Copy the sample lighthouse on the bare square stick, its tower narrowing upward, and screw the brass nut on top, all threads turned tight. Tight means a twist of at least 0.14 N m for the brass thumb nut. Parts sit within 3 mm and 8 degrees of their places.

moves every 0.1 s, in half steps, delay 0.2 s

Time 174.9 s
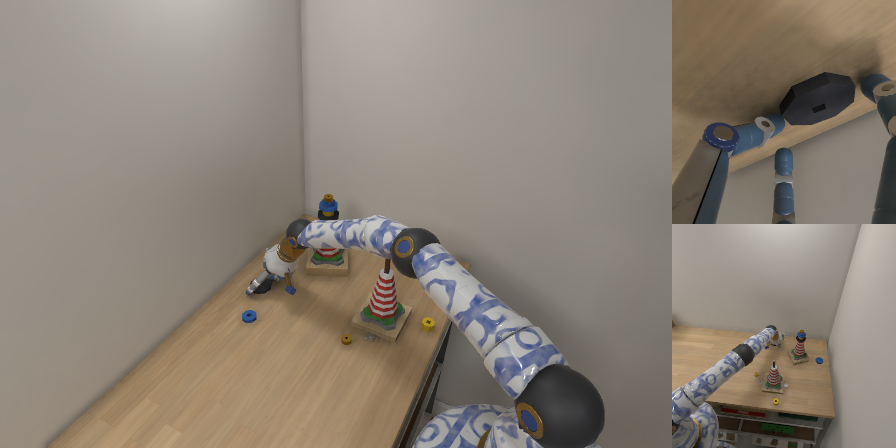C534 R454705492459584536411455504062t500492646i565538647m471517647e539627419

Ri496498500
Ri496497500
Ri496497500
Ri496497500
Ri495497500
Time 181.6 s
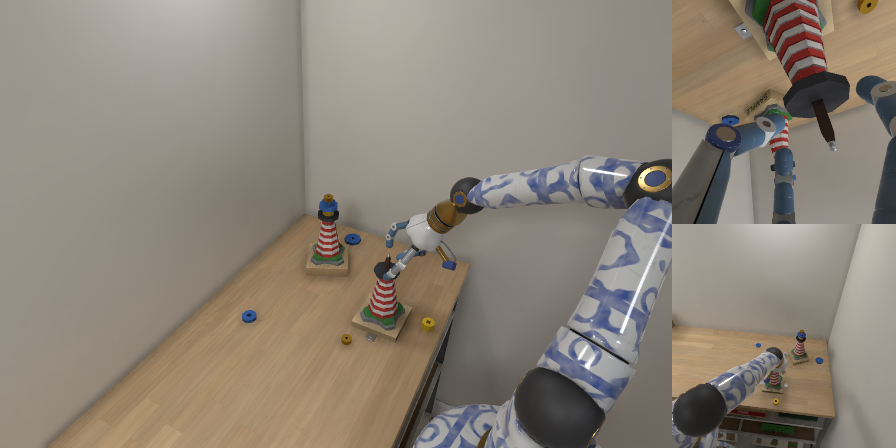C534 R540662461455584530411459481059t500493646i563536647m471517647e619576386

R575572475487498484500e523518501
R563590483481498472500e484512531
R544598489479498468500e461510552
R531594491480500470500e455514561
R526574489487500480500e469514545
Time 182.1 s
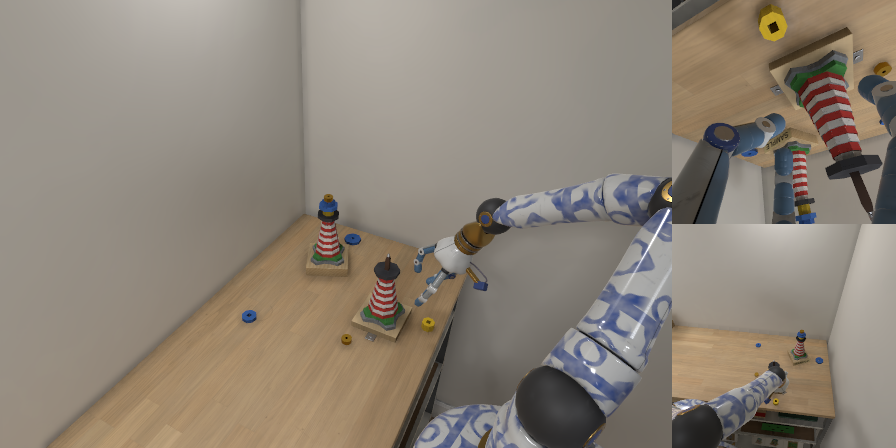C534 R559681455466592521406469483061t500492646i564537647m471517647e622580389

R520550487494500489500
R512524489
hold
hold
hold
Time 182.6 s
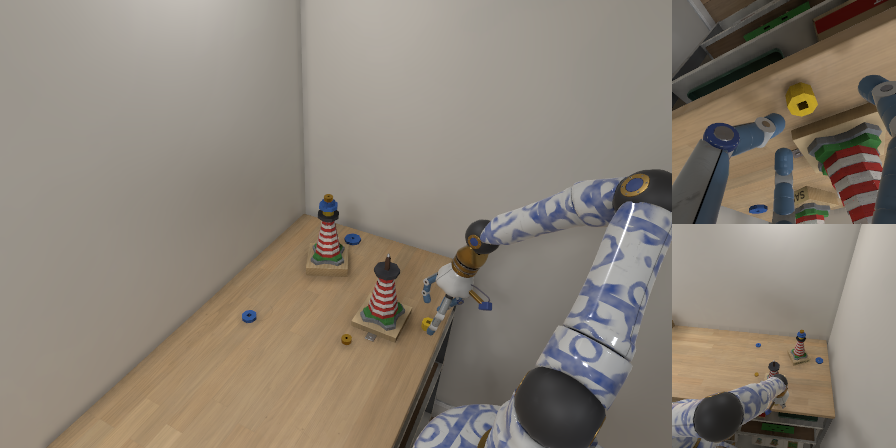C534 R565696452477597513403479485061t500492646i564537647m471517647e619583396

Ri496498500
Ri490494502
hold
Ri490495502
Ri493496500
Ri495497500
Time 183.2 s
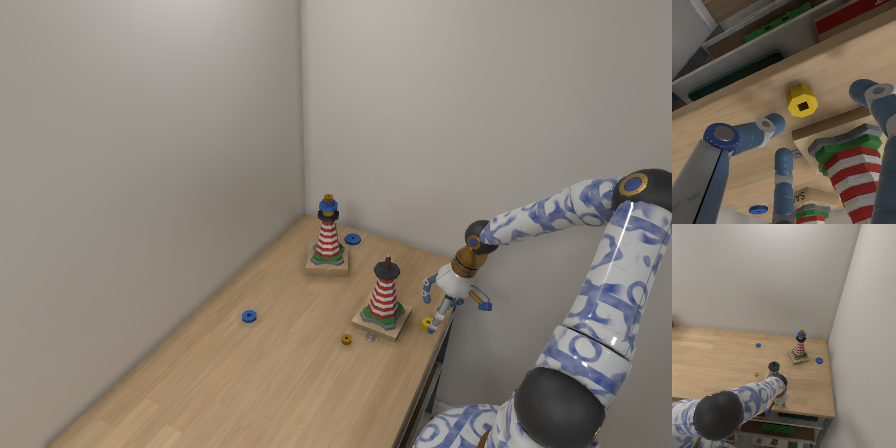C534 R565695452478597513403480485054t500492646i556532648m471517647e618583396

Ri496498499
Ri496498499
Ri496498499
Ri496498499
Ri497498499
hold
R498502501
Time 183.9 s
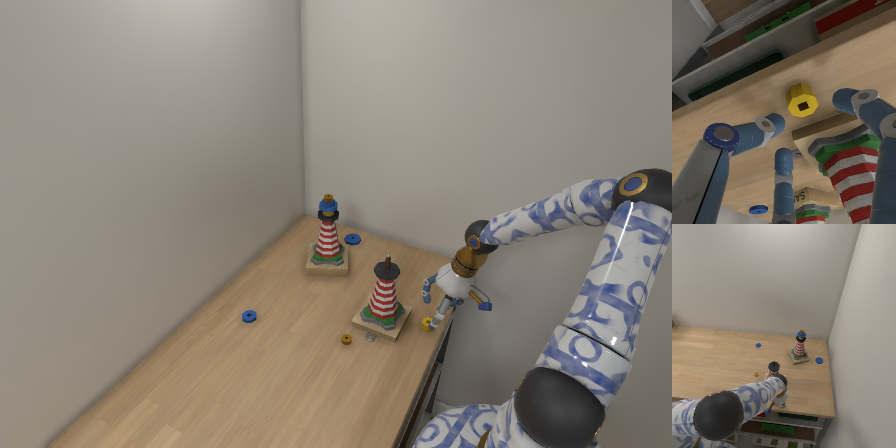C534 R565695452478597513403480485046t500492646i545526647m471517647e618583396

R490516507498494501500
R480528513498488501500
R483532511500490500500
R491530505
R498518501500498500500
hold
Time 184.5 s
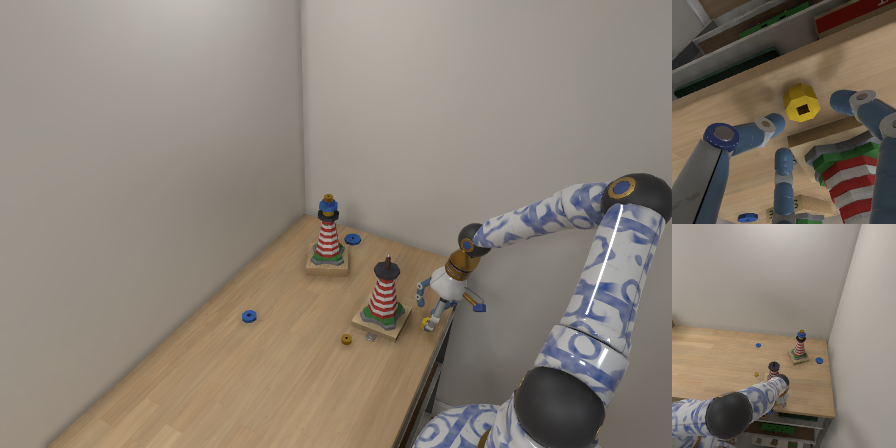C534 R561701454477597511404479479045t500492646i544526646m471517647e617588402

hold
hold
Ri493496500
hold
Ri493496500
Ri494496500
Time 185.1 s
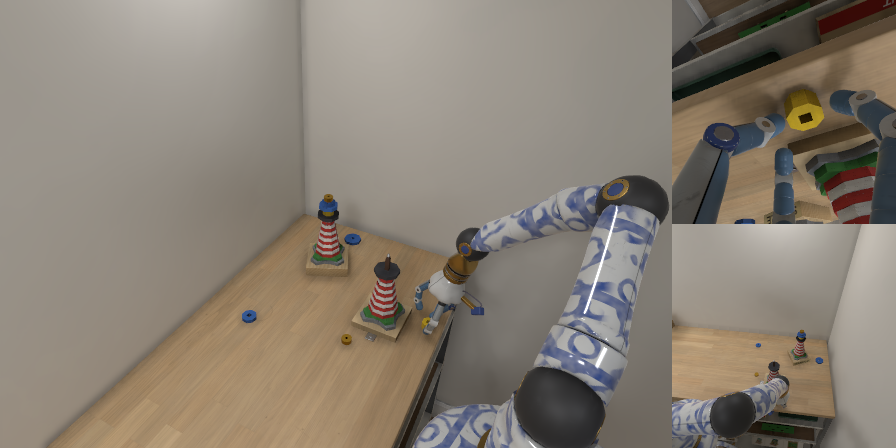C534 R561703454477597510405479479043t500492646i541524646m471517647e617589402

Ri494496500
Ri494496500
Ri494497500
Ri494497500
Rt500500501i494496500
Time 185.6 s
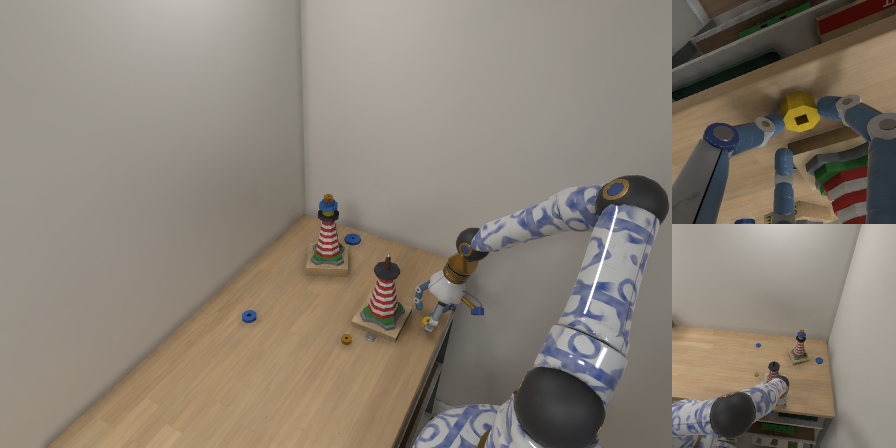C534 R561703454477597510405479479037t500492646i533519647m471517647e617589402

Ri493495499
Rt500502500i493494498
Rt500503499i492493498
R500498500
R498480501
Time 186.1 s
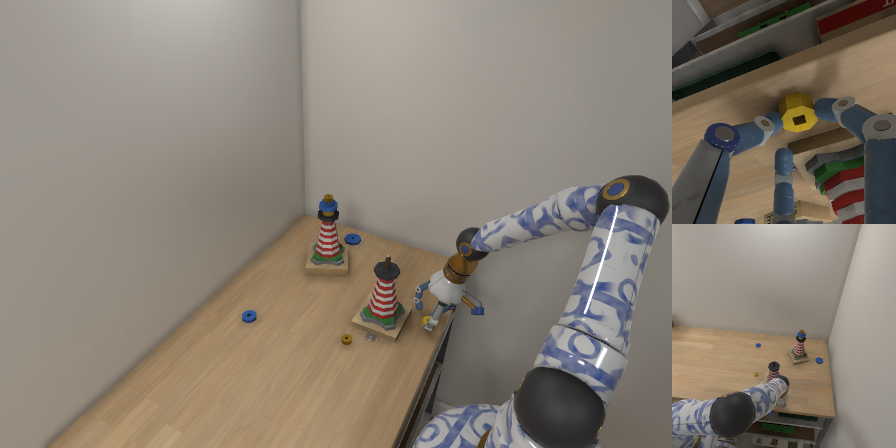C534 R561703454477597510405479479037t500491648i531519647m471517647e617589402

R497458504
R491434509
R486414516500498500500
R478402523
R471394526500498500500e486474482
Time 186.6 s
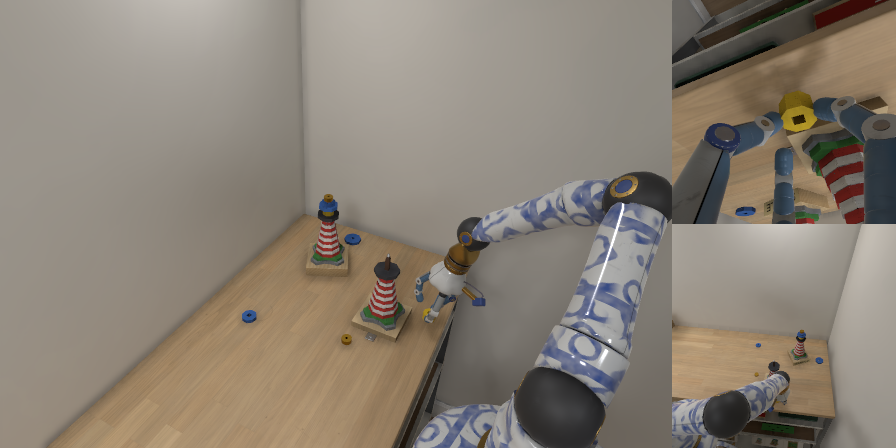C534 R560692455477597510405479479037t500491648i531518647m471517647e617583397

R463390524e479476486
R458390519499498498500e472474490
R449392515e465474493
R442398510e462478497
R437414505500498500500e461484502
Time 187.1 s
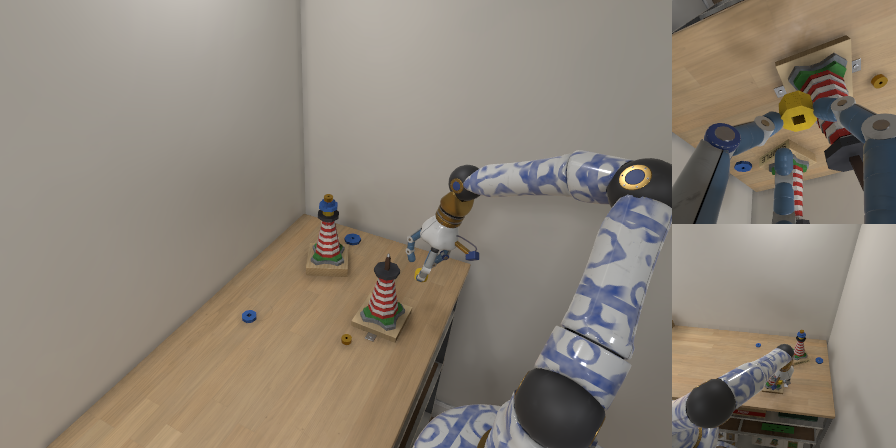C534 R551662461478597510405481477037t500491648i531518647m471517647e610575393

R436434502e460488510
R442460501e465494511
R455480501500500500500e472498512
R476494501e486500507
Re496500502
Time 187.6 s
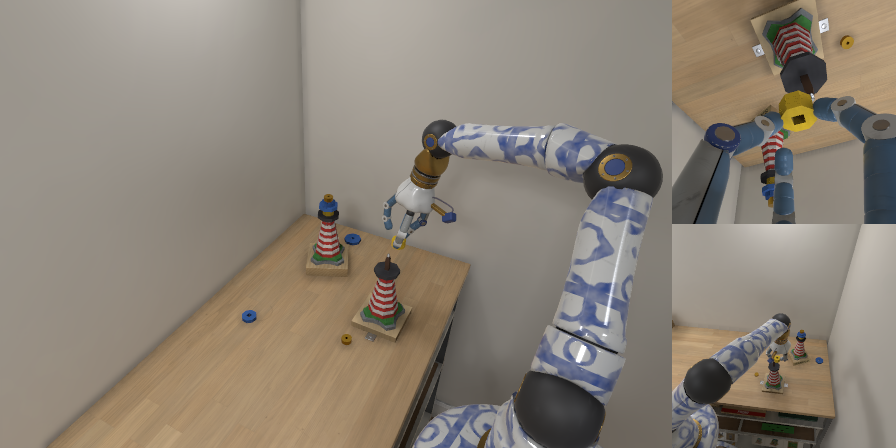C534 R535644462478597510405481476037t500491648i531518647m471517647e601572395

R500500500
hold
R499502498
R495514491504500500500
R494524483507502501500
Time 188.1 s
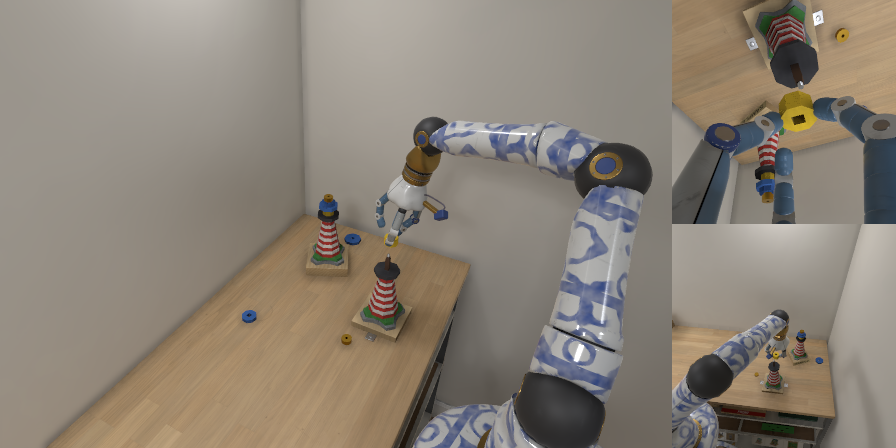C534 R533644462478597510405481476037t500491648i531518647m471517647e600572395

R495522487
R499518494
R500518500
R500518500
R500520500
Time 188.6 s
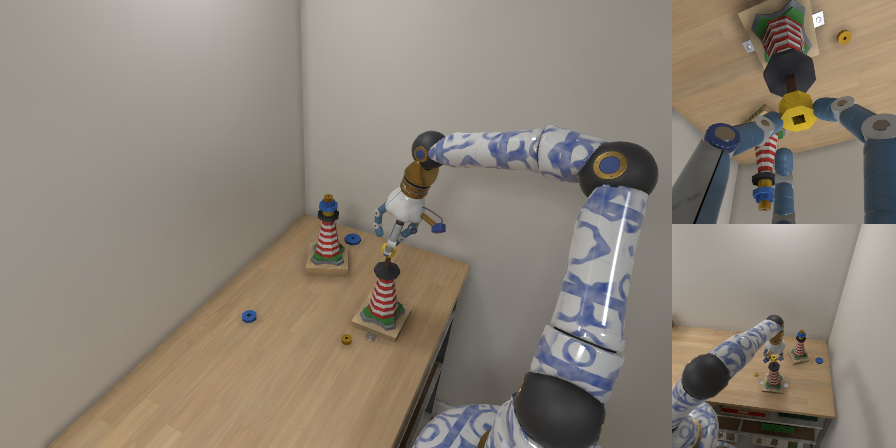C534 R532650460478597513405482476037t500491648i531518647m471517647e600571394

R500522500
R500528500
R500532500
R500530500
R500526500
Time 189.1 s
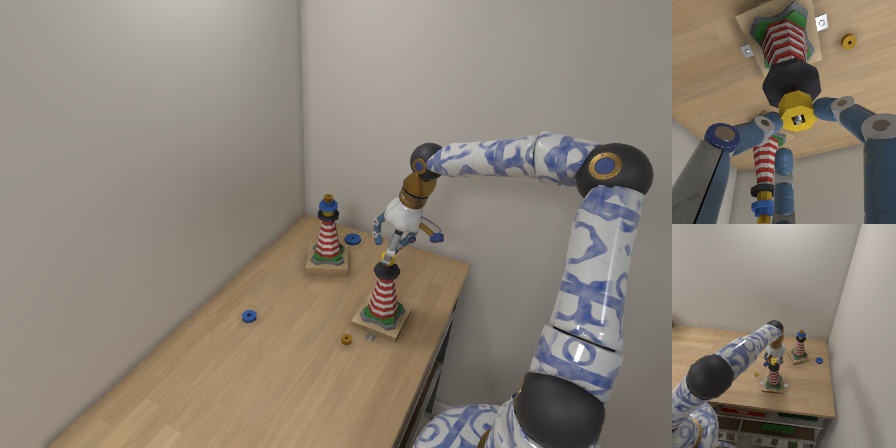C534 R532657460478597513405482476037t500491648i531518647m471517647e600573396

R500516500
Re504504503
hold
hold
Rt500502498i508504500
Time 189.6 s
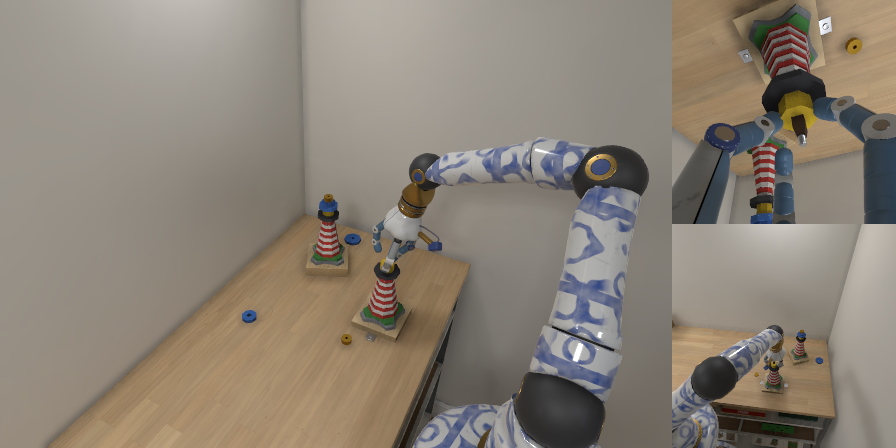C534 R532661460478597513405481476037t500491648i531518647m471517647e601574397

Rt500503497i509505501
Rt500504496i509506501
Rt500505496i509506501
Rt500505497i510506500
Rt500505499i510505500
